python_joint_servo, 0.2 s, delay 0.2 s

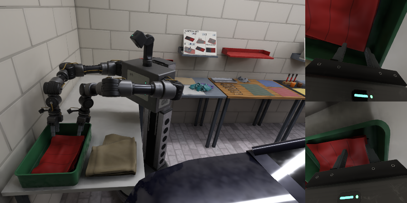R joints 91 29 -98 81 -70 -2 3, 629 -217 881, 17 12 -98, -63 -75 -21, 54. L joints 100 -22 -113 76 -69 -2 -33, 512 -121 882, 30 1 -95, -63 -75 -21, 55. Torso joints 707. Base. Camera 909 821 1626, -67 -58 -46, -68 73 7
right.servo_j([1.583, 0.506, -1.719, 1.422, -1.226, -0.031, 0.051])
right.gripper.move(0.054)
left.servo_j([1.745, -0.380, -1.977, 1.328, -1.205, -0.034, -0.568])
left.gripper.move(0.055)
torso.move(0.707)
base.move(0.000, 0.000, 0.000)

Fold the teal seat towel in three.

right.servo_j([1.602, 0.513, -1.713, 1.438, -1.248, -0.024, 0.062])
left.servo_j([1.765, -0.377, -1.957, 1.342, -1.217, -0.025, -0.558])
